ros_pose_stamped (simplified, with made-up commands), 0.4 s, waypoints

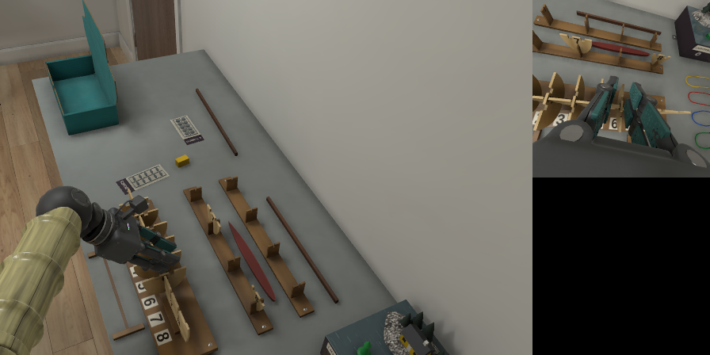R 619 -398 138, 63 -20 -75, -31 -95 0, 22. Camera 374 -966 948, 47 55 -69, 80 -60 8
pose: {position: {x: 0.6192, y: -0.3983, z: 0.1378}, orientation: {x: 0.925, y: -0.148, z: 0.347, w: 0.053}}
gripper: {position: 0.0220}

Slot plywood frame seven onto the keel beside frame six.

pose: {position: {x: 0.6753, y: -0.3668, z: 0.1382}, orientation: {x: 0.870, y: -0.354, z: 0.320, w: 0.124}}
